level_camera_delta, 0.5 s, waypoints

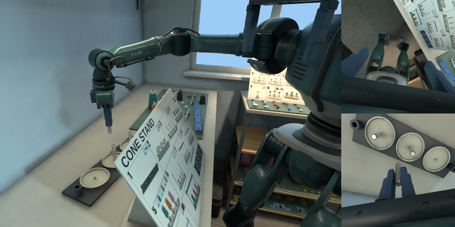R -205 317 603, 0 100 2, 22 2 -98, 12. L 190 38 370, 0 100 0, -50 0 86, 110. Base. Camera 1295, 1 42 91, 100 -3 0

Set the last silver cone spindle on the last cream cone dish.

R500500501500500500488 L500500502500500500500 B528526530
